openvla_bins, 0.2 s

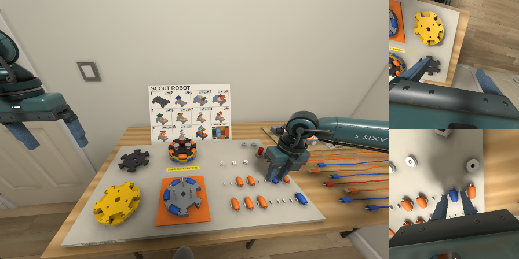R 284 163 455, 0 85 53, 100 -4 7, 32. L -347 34 328, 0 85 53, -100 4 -6, 110. Base. Head -4 32. Camera 425, 0 -85 -53

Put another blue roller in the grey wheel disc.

128 132 130 128 128 128 73 128 128 128 128 128 128 255 128 128 128 128 128
